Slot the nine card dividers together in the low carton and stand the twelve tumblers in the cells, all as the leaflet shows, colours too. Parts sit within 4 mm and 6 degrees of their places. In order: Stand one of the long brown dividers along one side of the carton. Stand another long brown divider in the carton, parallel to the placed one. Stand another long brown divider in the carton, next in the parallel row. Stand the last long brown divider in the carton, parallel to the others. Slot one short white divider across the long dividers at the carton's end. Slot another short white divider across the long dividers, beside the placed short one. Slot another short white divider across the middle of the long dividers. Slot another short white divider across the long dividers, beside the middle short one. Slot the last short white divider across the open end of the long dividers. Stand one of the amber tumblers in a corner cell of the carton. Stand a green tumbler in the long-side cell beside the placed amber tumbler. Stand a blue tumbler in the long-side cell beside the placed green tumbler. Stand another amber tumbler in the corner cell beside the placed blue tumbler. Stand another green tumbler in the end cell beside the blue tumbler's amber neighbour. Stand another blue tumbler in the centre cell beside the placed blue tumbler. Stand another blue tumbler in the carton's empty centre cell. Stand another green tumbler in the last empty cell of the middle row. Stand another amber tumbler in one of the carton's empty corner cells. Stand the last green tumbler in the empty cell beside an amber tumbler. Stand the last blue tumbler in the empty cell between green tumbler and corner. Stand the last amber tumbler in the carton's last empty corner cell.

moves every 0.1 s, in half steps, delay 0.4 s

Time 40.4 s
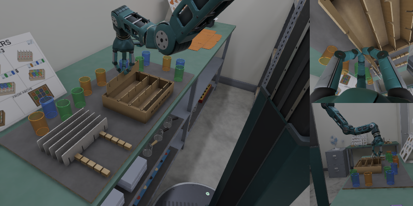C537 R469607452497598483505483402000t500492651i509505653m494503652e515547394

R498524499
R498526499500502500500
R500534500
R503540500
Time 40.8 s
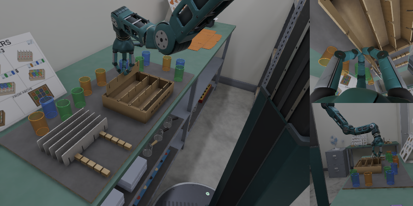C537 R469609452498598482503482402000t500492651i509505653m494503652e514546395

R500538500
R500530500
R500518500
R500506500
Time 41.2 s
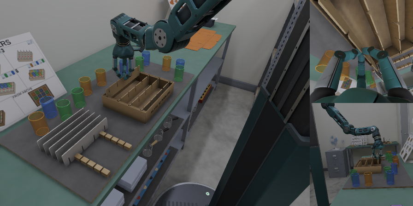C537 R469615451498598482501482402000t500492651i509505653m494503652e513545395

hold
hold
hold
Ri483490489m514492490
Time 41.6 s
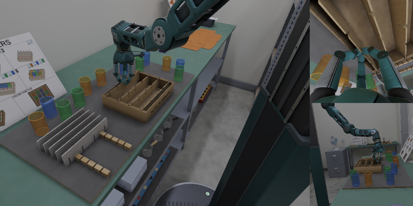C537 R469621451498598482501482402000t500492651i509505653m494503652e513544396

R500498500t500506496i488493492m509495493
R500496500t500498499i497498497m499500498
Rt500492501i504502500m492504501
R500496500t500491502i505503500m491505501
R500492500t500491502i505503500m491505502
R500482500t500497501i503502500m496502501
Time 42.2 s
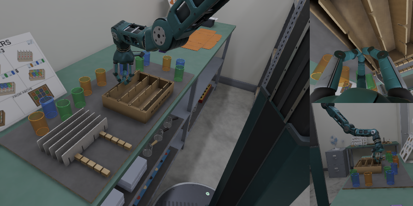C537 R469620452498598482501482402001t500492651i510506652m494504651e513544396

R500472497t500499500m498501500
R497460490500498500500
R495454476500494500500
R487464448502486501500
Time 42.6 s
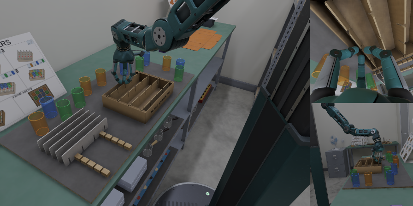C537 R469619452498598482501482402017t500482653i514508652m485509652e513545396

R480480420502478501500
R476492402504470501500
R473498395506466502500
R475500394506460502500
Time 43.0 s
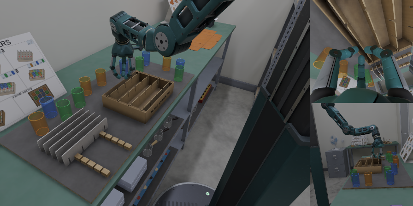C537 R468611449498598483503483402018t500482653i515509652m484509652e514547393

R473500395505456504500
R473502395505454504500
R475502396505454504500
R475500396508454503500
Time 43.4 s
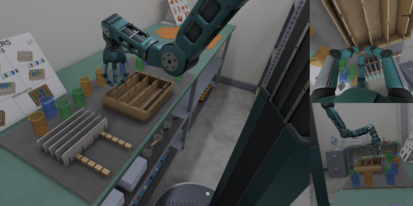C537 R463609427500599487526487404018t500482652i515509652m484509652e519555380

R473500395508454503500
R473502395505456504500
R473502395503460502500
R474504398503466502500
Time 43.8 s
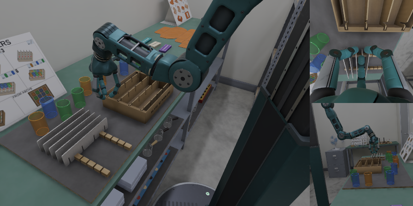C537 R457609405502600493558493419018t500482652i515509652m484509652e525560368

R477508403503472502500
R482522424502480501500
R488534449500486503500
R494536475
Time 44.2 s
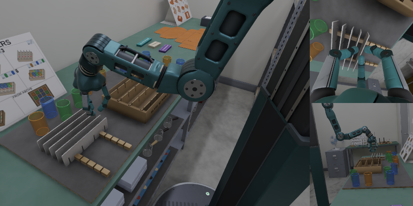C537 R452609385501600498578497438018t500482652i515509652m484509652e529561360

R499532492
R500520500500500500500
hold
hold
